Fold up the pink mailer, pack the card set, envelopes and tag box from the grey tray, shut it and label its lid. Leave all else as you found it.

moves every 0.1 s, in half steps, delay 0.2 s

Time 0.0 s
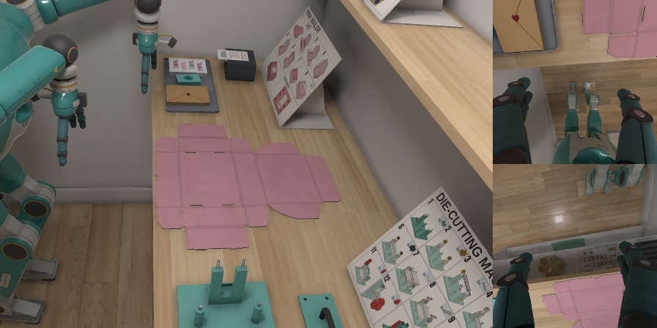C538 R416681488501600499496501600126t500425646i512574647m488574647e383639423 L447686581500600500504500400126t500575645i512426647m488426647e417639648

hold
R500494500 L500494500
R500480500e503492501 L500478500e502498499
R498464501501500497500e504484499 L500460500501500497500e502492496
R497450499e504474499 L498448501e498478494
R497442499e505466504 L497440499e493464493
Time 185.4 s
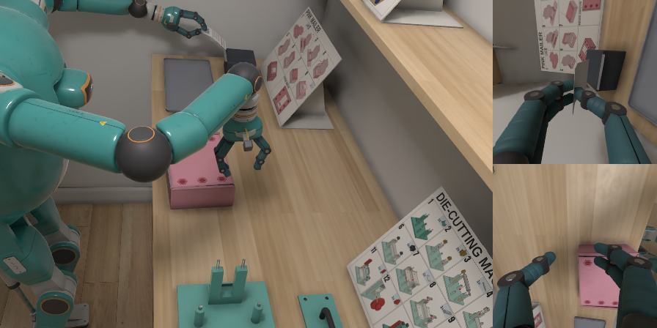C538 R520678476511599502403511478058t500462645i512537646m488537647e473627412 L481683671596526508474597498000t500505644i512494646m488494646e357657637

B484500500
B470499500
B463499500
B468499500
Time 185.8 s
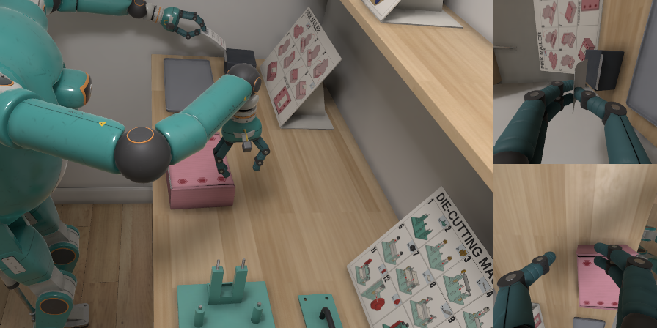C538 R518678476510599502403511478058t500462645i512537646m488537647e471627412 L480684671596526508474596498000t500505644i512494646m488494646e355657637

B483499499
hold
hold
hold
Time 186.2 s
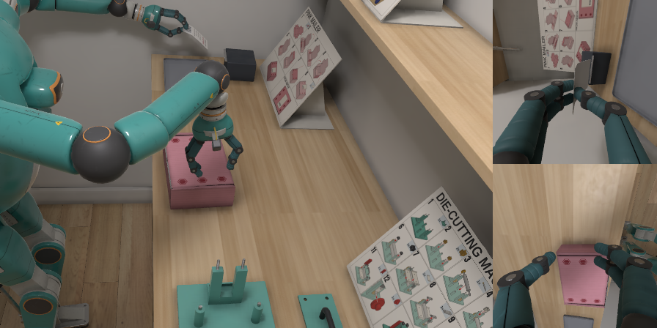C538 R503677473512599503403512478058t500462645i512537646m488537647e458627409 L464682668596525508475597498000t500505644i512494646m488494646e342657634

hold
hold
hold
Lt500483491i500517492m500517491
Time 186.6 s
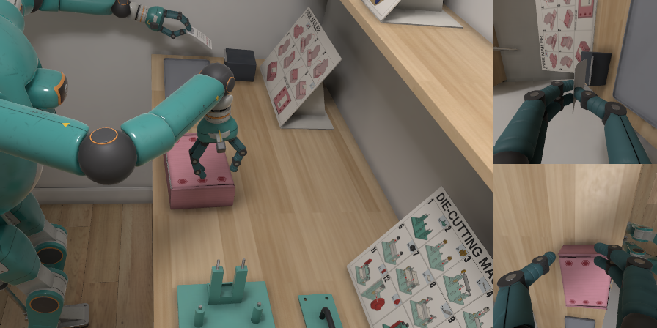C538 R505677473511599502403511478058t500462645i512537646m488537647e459627409 L467683668596526507474597498000t500505644i512494646m488494646e343657634

hold
hold
hold
Le501510497
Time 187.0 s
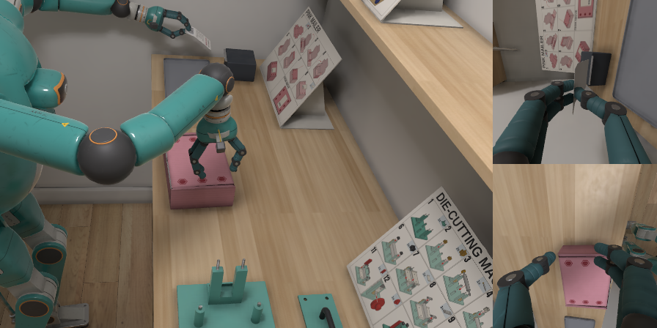C538 R506678473511599502403511478058t500462645i512537646m488537647e459627409 L467683668596526508474597498000t500506644i512494646m488494646e343657634

Le501522494
Le502530492
Le502536489
Le504538488
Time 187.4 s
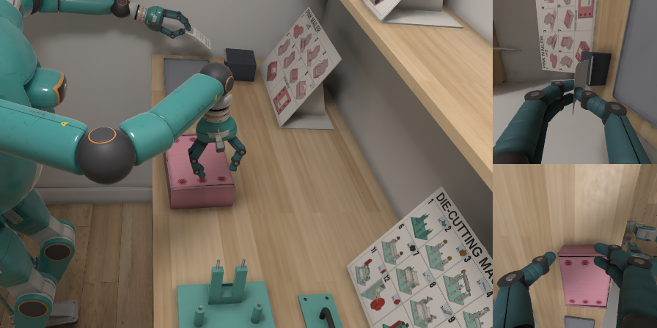C538 R505677473511599502403511478058t500462645i512537646m488537647e459627409 L467683668596526507474597498000t500506644i512494646m488494646e343659633

Le506544484
Le509550482
L500500500e512550479
R502502499 L502504479e505538482
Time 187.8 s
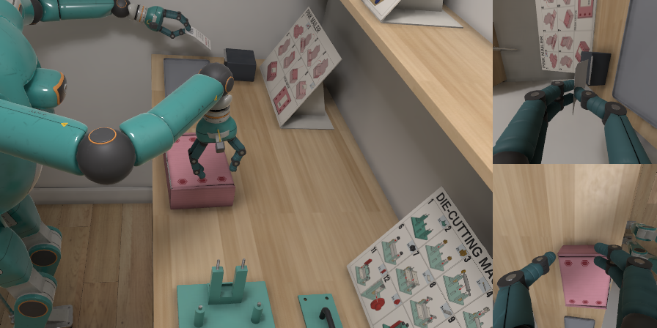C538 R505678473511599502403511478058t500462645i512537646m488537647e459627409 L467683668596526507474597498000t500506644i512494646m488494646e344667630

R506500501 L513496438500498500500e484502494
R507504503 L519498404e473482504
R508504502 L519500394e485504496
R509504503 L519502394499498498500
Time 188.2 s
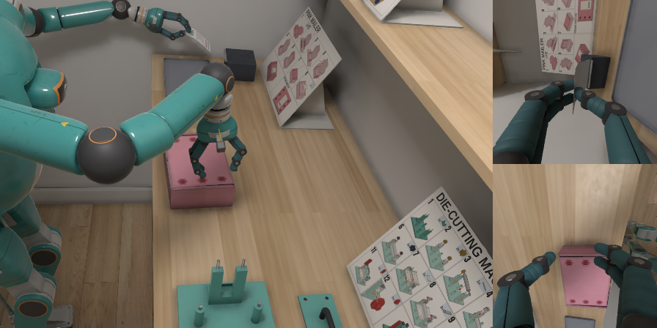C538 R506678473511599502403511478058t500462645i512537646m488537647e459627409 L468683662596526508474596498000t500506644i512494646m488494646e344674627

R509502503 L520500396
R509502503 L520498396500498500500
R508504502 L521500393500496500500
R508504502 L521500390500496500500
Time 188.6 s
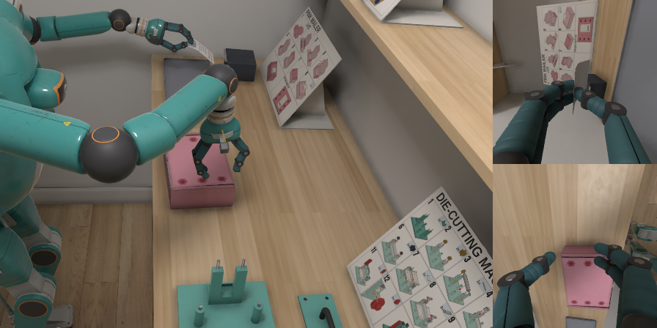C538 R508678473511599502403511478058t500462645i512537646m488537647e460627411 L472683639596526510475597498000t500506644i512494646m488494646e344682622

R508504502 L523500392
R509502503 L521498393500498500500
R509502503 L520500391
R509502503 L521500390498498501500
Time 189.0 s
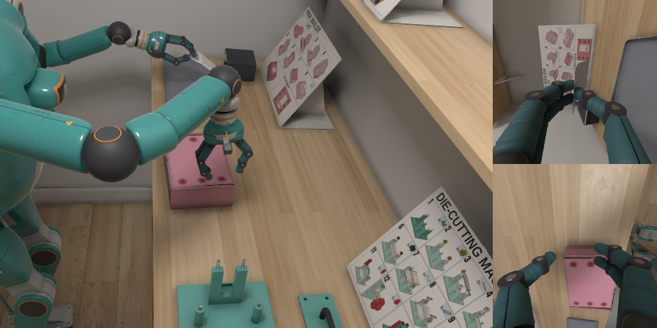C538 R510679474511599502403511478058t500462645i512537646m488537647e460628412 L477683616596525512475597497000t500506644i512494646m488494646e353698609

R508504502 L520502391499496503500
R508504502 L520502391
R510504500 L519502390500498500500
R509502503 L519502390500498500500
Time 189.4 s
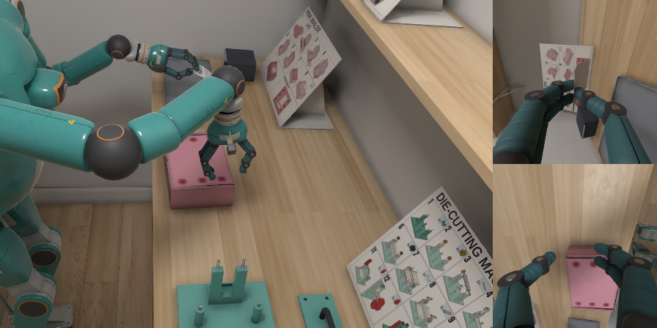C538 R512679475511599503403511478058t500462645i512537646m488537647e461628414 L481682592595526514474597496000t500506644i512494646m488494646e364709593

R509502503 L517502391500496500500
R508502502 L518502393
R508504502501498497500 L517504391500498500500
R509504503 L517504391500498500500
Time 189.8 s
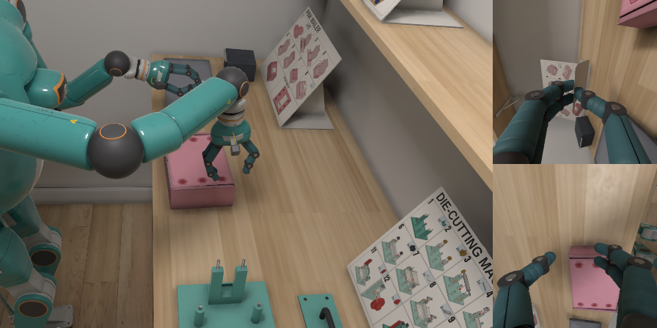C538 R513680475511599503403511478058t500462645i512537646m488537647e461629415 L484682572595526516475597496000t500506644i512494646m488494646e373714574

R508504502500500500500 L519502390500498500500e526496419
R508502502 L519502390500498500500e525490424
R509502503 L517504391500498500500e529486436
R509502503 L516502389500498500500e529482441
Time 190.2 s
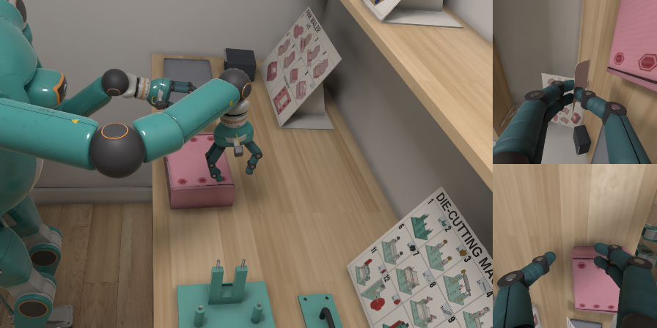C538 R516681475512599503403512478058t500462645i512537646m488537647e462629416 L489683545595525519475597495000t500506644i512494646m488494646e379715555

R509504503 L517504391e540478455
R508502502 L507504398498498501500e540478470
R508504502 L479510420e522490490
R508504512 L459514444500500500500e498502497
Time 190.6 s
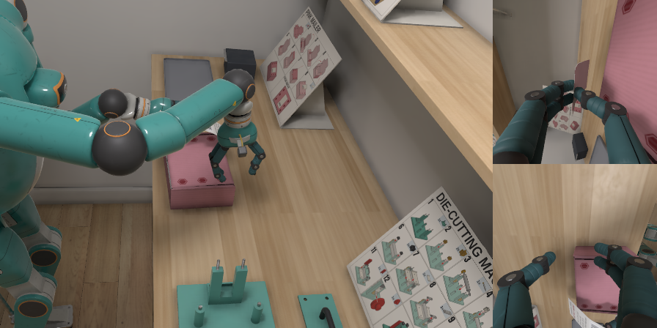C538 R518681476512599503403512478058t500462645i512537646m488537647e462630418 L492683521595525520475597494000t500506644i512494646m488494646e386711542

R504508541 L467522474e485508503
R502510569 L487524492e486506505
R501512579 L496528501e487504506
R500514578 L496528501t500483491i500517491m500518491e487504506
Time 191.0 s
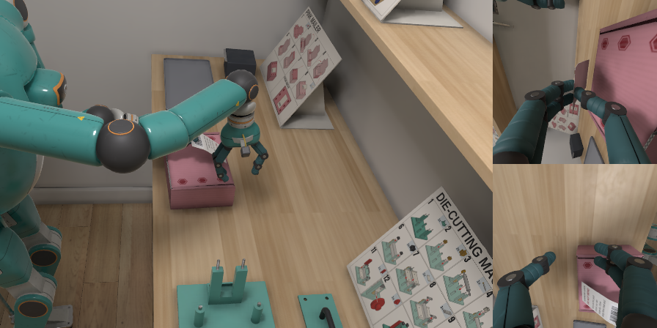C538 R519683480511599503403512478058t500462645i512537646m488537647e463630423 L486686508594525521475597494000t500506644i512494646m488494646e387711541

R498516572 L494526499499500503500e489504505
R496516568 L492524498499500506500e491504501
R493516563 L489522498498500511500e497502502
R489518561 L485520496497500514500e505500504
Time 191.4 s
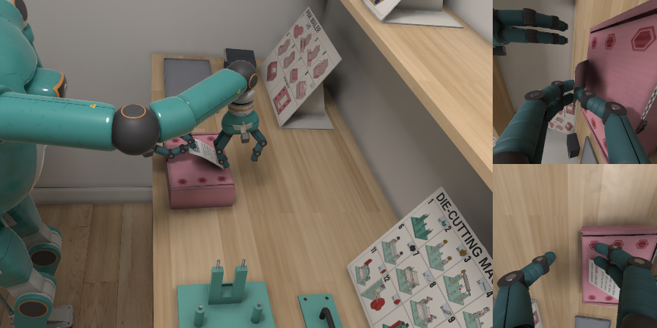C538 R519685495511599503403512478058t500462645i512537646m488537647e465632438 L486691508594526521475597494000t500506644i512494646m488494646e384712542

R488516557 L485516496495500518500e512496504
R490516548 L486516497495500518500e508496497
R494506526 L493508497498500511500
R497504507
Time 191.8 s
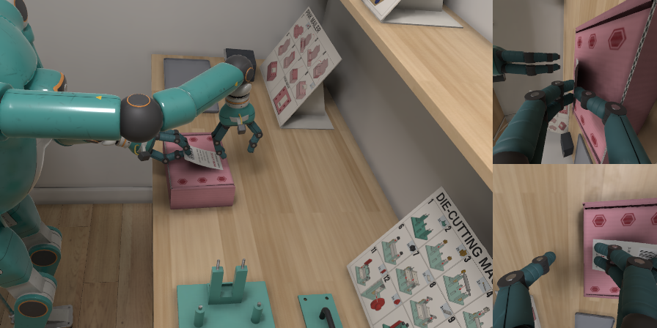C538 R517689510511599503403511478058t500462645i512537646m488537647e465634449 L482697507591536521465593492000t500506644i512494646m488494646e385712543

hold
hold
hold
hold
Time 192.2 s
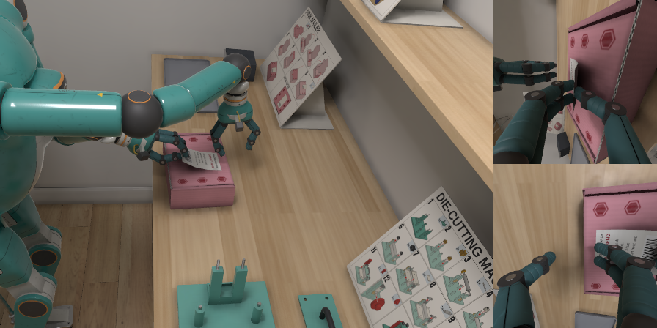C538 R517690513512599503403512478058t500462645i512537646m488537647e464634452 L481698507589541520460591491000t500506644i512494646m488494646e385711542

L501500502
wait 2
R491510501 L502500499
R484518501 L502500496
R481524501 L503500493
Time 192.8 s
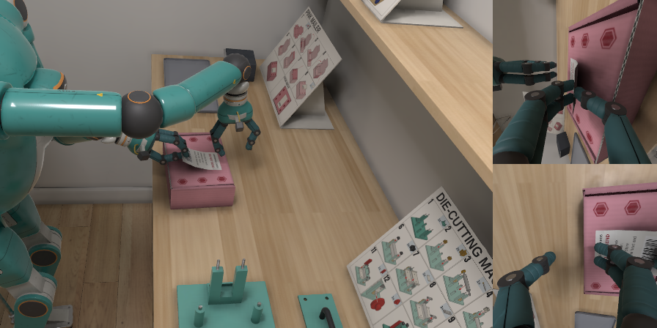C538 R517690513511599503403512478058t500462645i512537646m488537647e464634452 L482698507589541520460591491000t500506644i512494646m488494646e385711542

R483522500 L503500493
R490522500
R497520499
R498518501
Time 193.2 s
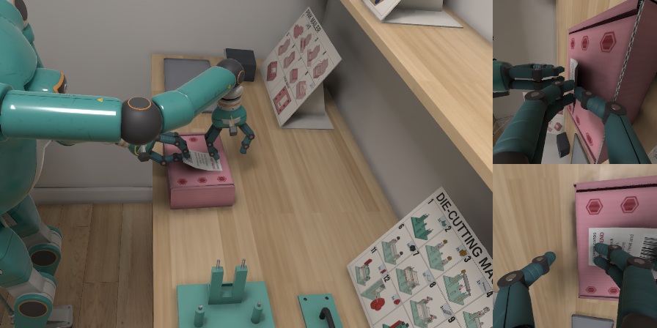C538 R513695513511599503403512478058t500462645i512537646m488537647e464637450 L482698506589541520460591491000t500506644i512494646m488494646e386711542

R500516500
R500516500
R500514500
R500512500
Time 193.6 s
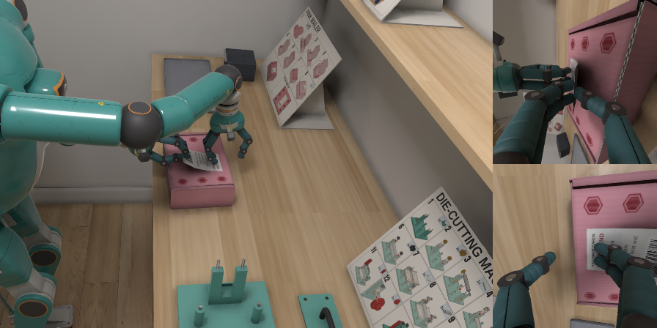C538 R512699513512599503403512478058t500462645i512537646m488537647e464639450 L482698506589541520460591491000t500506644i512494646m488494646e386711542

hold
Ri500501501
hold
Rm500501501 Lt500488494i500514493m500514493
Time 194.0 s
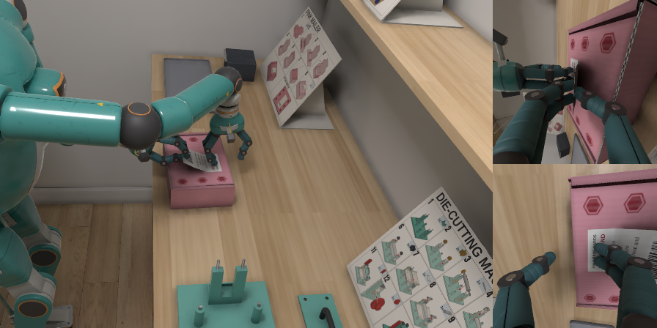C538 R512700513511599503403511478057t500462645i512536646m488536646e464640450 L482698506589541520460591491000t500506644i512494646m488494646e386711542

Ri500502501 L500498500t500496498i500505498m500505498
R500512500 Lt500501500i500499500m500499500
R500514500 Lt500502500i500498500m500498500
R503516501m500502501 Lt500503500i500496500m500497500
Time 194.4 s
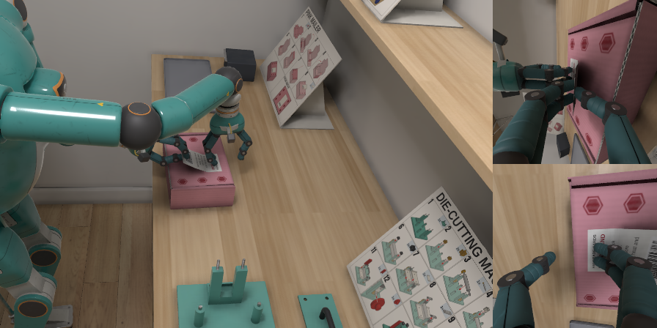C538 R512700513511599503403511478057t500462645i512536646m488536646e464640450 L482698506589541520460591491000t500506644i512494646m488494646e385711542

R503518501i500503501 L499500498t500504500i500496500m500496500
Lt500511500i500490500m500489500
R500520500i500503502 Lt500512500i500491500
R500522500m500502502 L500498500t500511500
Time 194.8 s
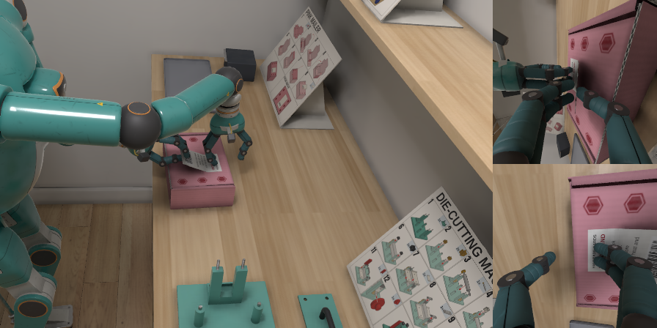C538 R512700513510599503403511478057t500462645i512536646m488537646e464640450 L482698506589541520460591491001t500510645i512491646m488492647e385711542

L494500499t500508500
L488502496t500506500
Ri500504502 L482504495
Rm500503502 L477504494499500503500
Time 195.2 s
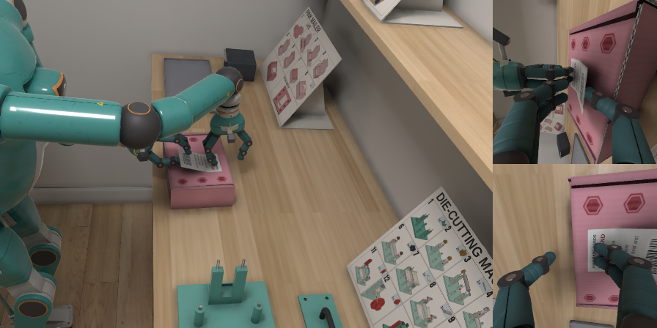C538 R512700513510599503403510478057t500462645i512536646m488536646e464640451 L481697506589540520461592491022t500522645i512482646m488482646e385711541

L474502494499500506500t500502499e496504501
Rm500500501 L475500493497500507500e503502505
Ri500499501m500498501 L474498491498500508500t500501499e507500503
Ri500497501m500495501 L473496492500500510500t500500499e504498499
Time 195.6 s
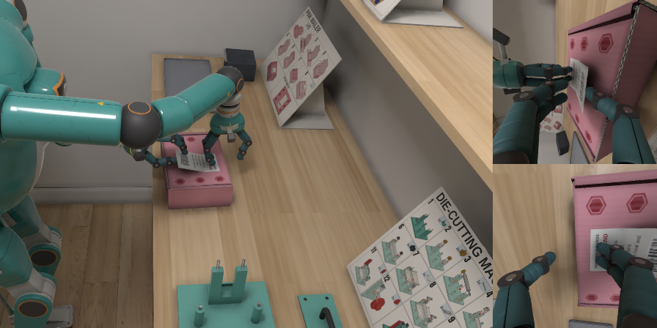C538 R512700514509600503403509477062t500462645i512540647m488541647e464640451 L479698506589542520460591491024t500523646i512482646m488481647e384712541

Ri500493501m500492500 L478494493t500499499e502498499
Ri500490501m500489500 L485494493498502504500t500498499
Ri500489501m500489500 Lt500497499
Ri500489501m500491500 Lt500497500
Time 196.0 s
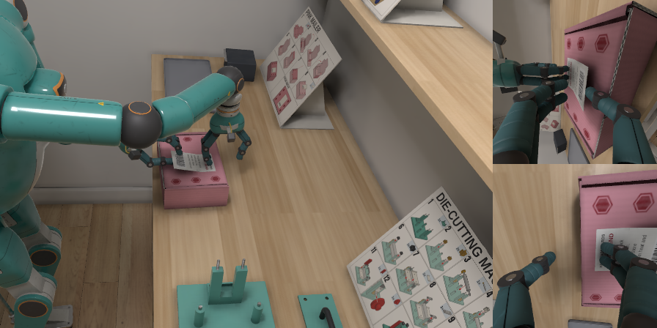C538 R512700514508600503403508477066t500462645i512545647m488544647e464640451 L475698505586546521455589490025t500524646i512482646m488481647e386711542

Ri500490500m500492500 Lt500497500
Ri500489500
L507502503
Ri500488500 L509504503
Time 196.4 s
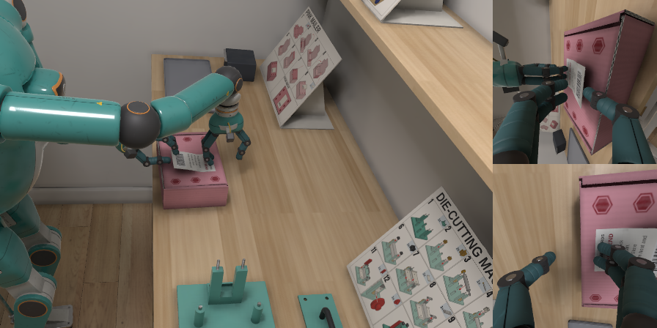C538 R511700513509600502403509478060t500462645i512542647m488535647e464640451 L473697504586547519454588490022t500521645i512482646m488481647e385711542

Ri500487500m500497500
Ri500486500m500498500
Ri500486500 L504502499
Rm500498500
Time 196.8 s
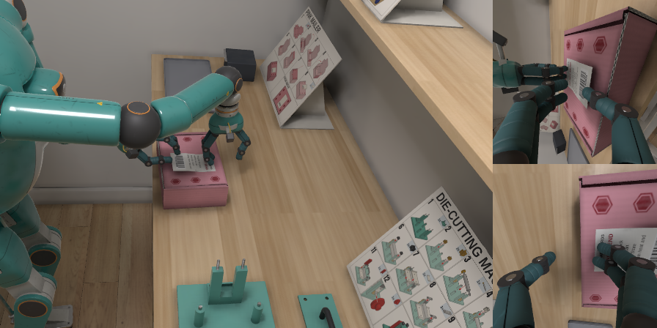C538 R511700513509600502403509478059t500462645i512540646m488535647e464640451 L474697505586547519454588489021t500520645i512482646m488481647e386711542

Ri500495501m500498501
R504512499i500500501 L505496511500502500500t500508500i500492500m500492500
R500494500i500501501 L509486535499512503500t500516500i500483500m500484500
R487484499i500503500 L512478555499518506500t500523500i500477500m500477500
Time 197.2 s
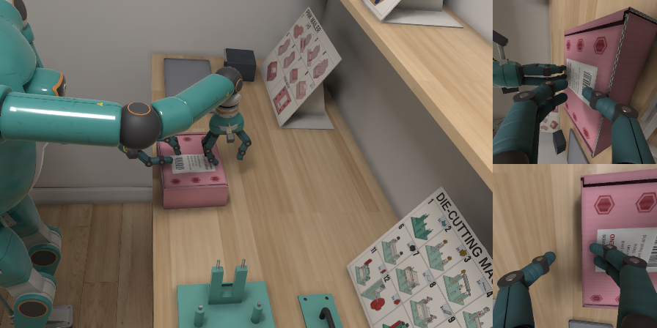C538 R511700514509600503403510477054t500462645i512530646m488537646e464640450 L475697504586547519454588490021t500520645i512482646m488481647e386711542

R463478496i500505500m500500501 L509474562499520506500t500526500i500474500m500474500
R444488490i500506500m500502500e504488456 L504476563499520506500t500525500i500473500m500473500
R439506486i500505500 L502480562499520506500t500527500i500477500m500477500
R453520489 L503484564502518506500t500522500i500476499m500476499e506496561
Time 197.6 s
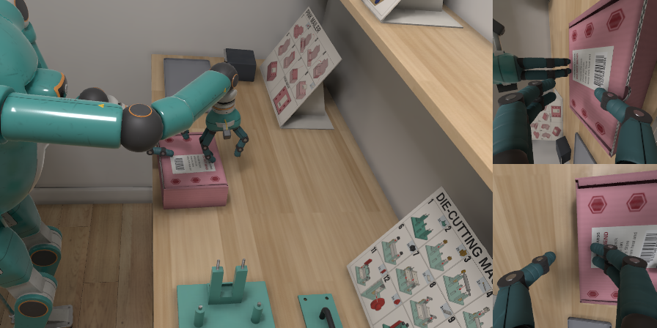C538 R510697513511599503403512478054t500462645i512531647m488535647e465638446 L477694513586549511451587493058t500539646i512463647m488463647e387712550

R477526494 L504484563502518506500t500516499e507492563
R494524499 L503484564499518506500t500509499e507492559
R500516500 L503482564499518506500t500505499i500497500m500497500
R500506500 L503480561501514504500
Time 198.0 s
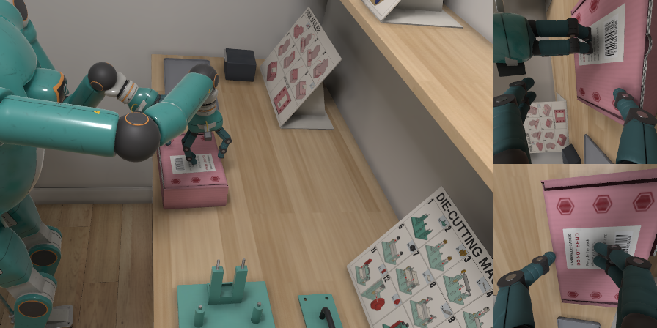C538 R498699511512599503403513478058t500462645i512536647m488536647e465639439 L477688527585553497447585502125t500571646i512429647m488429647e388711563

R500492500m500501500 L504474558499510503500
R492482498 L503470557t500499500
R477480494 L500466553500502500500t500499500
R460492491 L500474542
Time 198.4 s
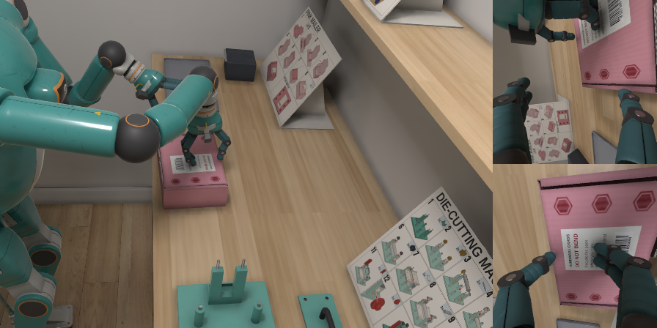C538 R498699511511599503403512478058t500462645i512537647m488536647e465639439 L478684540582556488445583508126t500576645i512426646m488426647e390709574

R454506490 L500488522
R464518491
R482526495
R494526499
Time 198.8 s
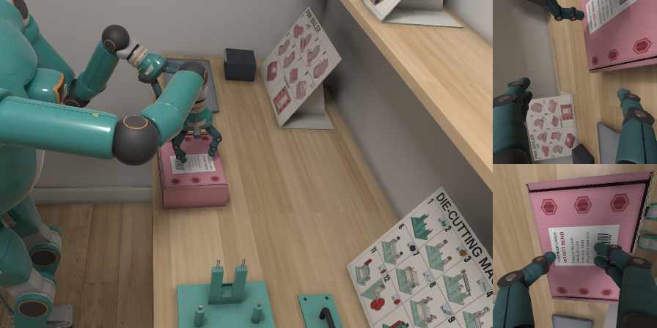C538 R491697509512599503403512478058t500462645i512537647m488537646e465638435 L478678549582556487445583509126t500575645i512426647m488426647e393706579

R500516500
hold
hold
hold
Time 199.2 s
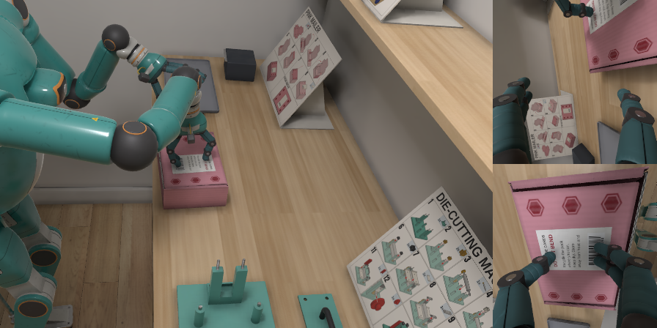C538 R488700509512599503403512478058t500462645i512536646m488537646e465640434 L478678549582555487445583509126t500575645i512426647m488426647e393706579

Ri500501501m500501501
Ri500502501
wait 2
R500512500 L499500498
L497500499
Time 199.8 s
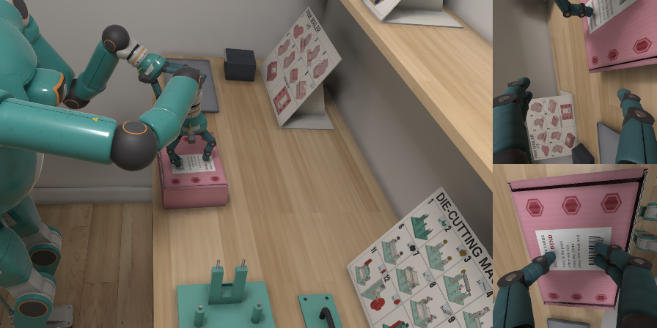C538 R488700509511599503403511478058t500462645i512536646m488537646e465640435 L478678549582556487445583509126t500575645i512426647m488426647e393706579

Rm500502501 L497500499
Ri500503501
hold
hold
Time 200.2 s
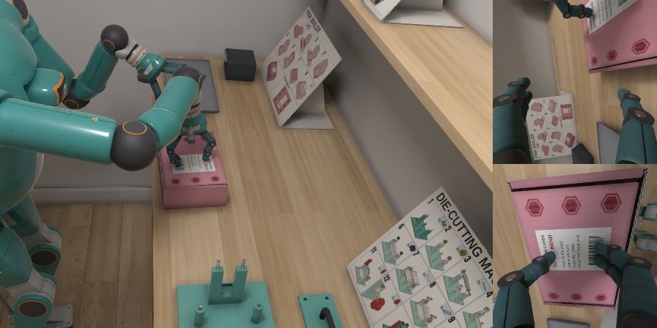C538 R488700509511599503403511478057t500462645i512536646m488536646e465640434 L477678549582556487445583509126t500575645i512426647m488426647e392707579

R502488499t500492500i500512501m500511501
R502464496t500484500i500524500m500523500
R505440489t500478500i500527499m500527499
R506432477t500474500i500524499m500524499
R508430465t500481500i500517499m500517499
R511430456t500487500i500509500m500510500e494456463
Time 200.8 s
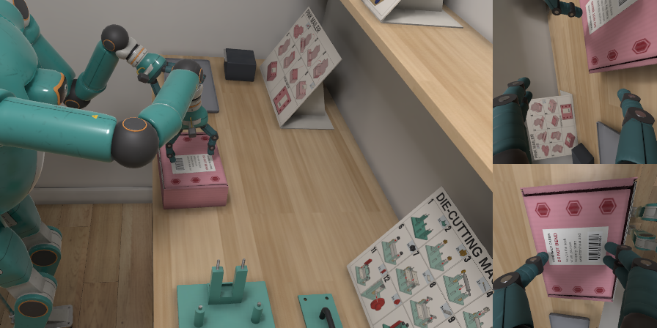C538 R489693507512599503403512478093t500447646i512557647m488556647e465637433 L477678549582556487445583508126t500575645i512426647m488426647e393707579

R511434446m500504500
R511442439t500497499
R513452430
R514458425
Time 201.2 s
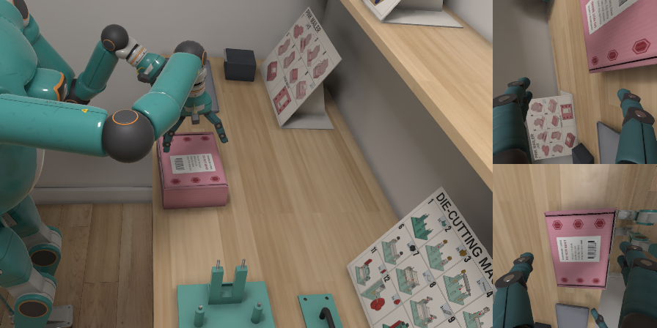C538 R491678498512599503403512478126t500426646i512574646m488574646e464628425 L477678549582555487445583509126t500575645i512426647m488426647e392706579

R514462422t500499500
R513462423
R513460420
R513462420
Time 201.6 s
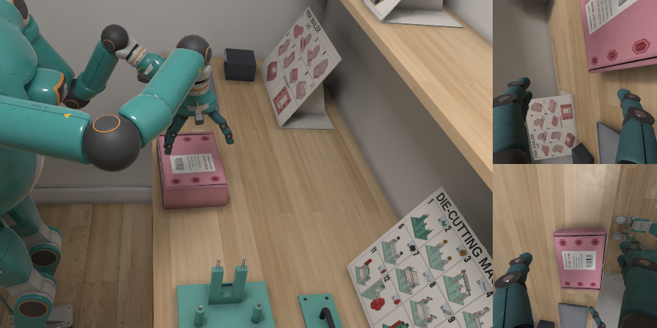C538 R493669484512599503403512478126t500425645i512574647m488574647e460623412 L477678549582556487445583509126t500575645i512426647m488426647e392706579

R513462420e470476450
R513464428
R508478455
R503492486
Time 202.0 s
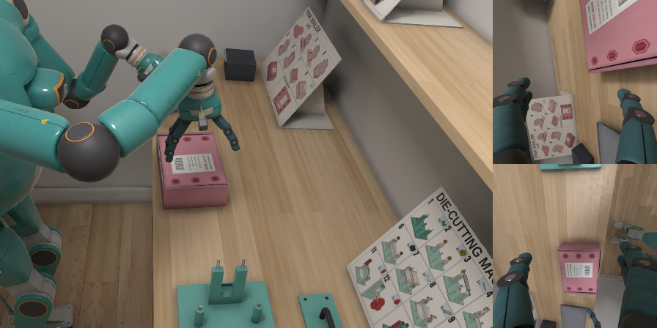C538 R496660465512599503403512478126t500425645i512574647m488574647e453619400 L477678549582556487445583509126t500575645i512426647m488426647e392707579

hold
hold
hold
hold
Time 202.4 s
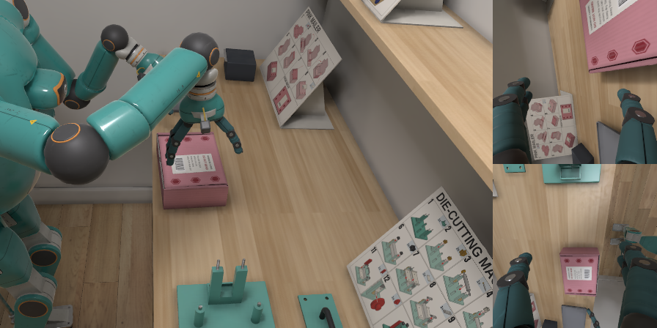C538 R497657459512599503403512478126t500425645i512574647m488574647e451617397 L477678549582556487445583508126t500575645i512426647m488426647e393707579

hold
hold
hold
L499500498
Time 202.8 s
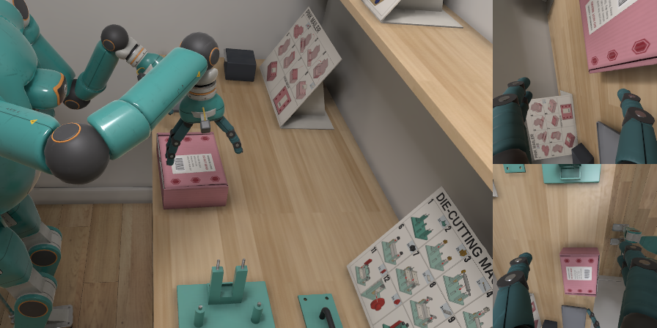C538 R497657459512599503403512478126t500425645i512574647m488574647e451617397 L477678549582556487445583509126t500575645i512426647m488426647e393707579

hold
hold
hold
hold
